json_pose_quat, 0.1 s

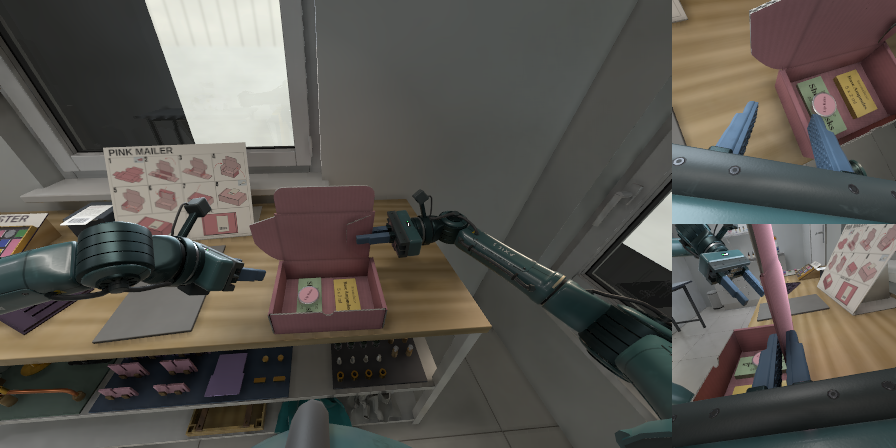R 514 -102 884, 2 100 -8, 100 -2 7, 7. L 442 140 877, 56 -39 -73, -56 -83 2, 56. Base. Camera 117 -8 1204, 81 -7 -58, -9 -100 0
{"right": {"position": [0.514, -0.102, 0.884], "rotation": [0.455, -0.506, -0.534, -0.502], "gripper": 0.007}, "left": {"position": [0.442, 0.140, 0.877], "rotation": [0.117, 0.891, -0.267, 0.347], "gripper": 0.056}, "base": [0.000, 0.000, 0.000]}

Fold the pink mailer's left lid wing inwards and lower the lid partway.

{"right": {"position": [0.514, -0.101, 0.884], "rotation": [0.454, -0.506, -0.534, -0.502], "gripper": 0.000}, "left": {"position": [0.453, 0.159, 0.889], "rotation": [0.186, 0.834, -0.345, 0.388]}}
